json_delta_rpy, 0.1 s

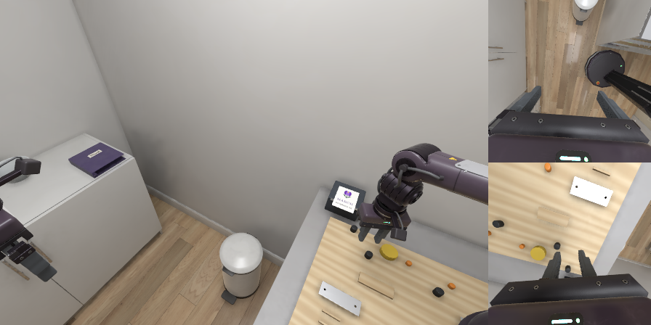R 372 -495 144, 0 0 -100, 46 89 0, 34. L 453 270 351, 0 0 -100, -71 -70 0, 110. Base. Camera 136 -29 740, 73 -25 -64, -32 -95 0

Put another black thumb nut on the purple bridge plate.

{"right": {"position": {"x": 8.8, "y": -6.8, "z": -6.0}, "rotation": {"roll": 0.0, "pitch": -0.1, "yaw": 7.0}}}
